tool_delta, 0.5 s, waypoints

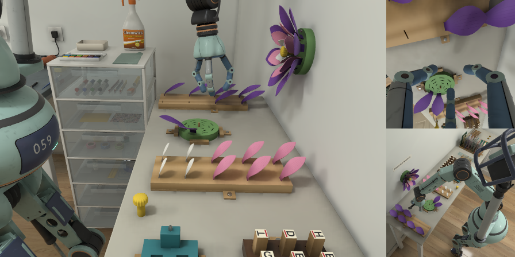R 67 266 813, 16 98 -13, 74 -21 -64, 59, tips 0 -37 147, 32 19 146, -32 19 147. Base. Camera 365, 1 44 90, 100 -3 0

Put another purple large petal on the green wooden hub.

R583473499499516426500t500500499i500500500m500500500 B500500500
